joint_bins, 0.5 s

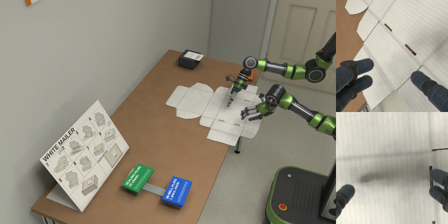R joints -12 11 86 35 -77 93, 589 -61 819, 28 -3 -96, 2 -100 4, 92, tips 0 -55 145, 12 54 147, -12 54 146. L joints -11 -17 123 17 -93 41, 457 137 872, 69 3 -72, -59 -55 -59, 46, tips 0 32 145, 12 -30 147, -12 -31 146. Torso joints 646. Base. Camera 285 1591 2063, 30 -71 -63, -92 -39 0

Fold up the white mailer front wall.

127 130 114 128 137 122 187 128 128 128 128 128 128 128 128 128 18 120 109 47 141 159 94 128 128 128 128 128 128 128 128 128 128 128 128 128
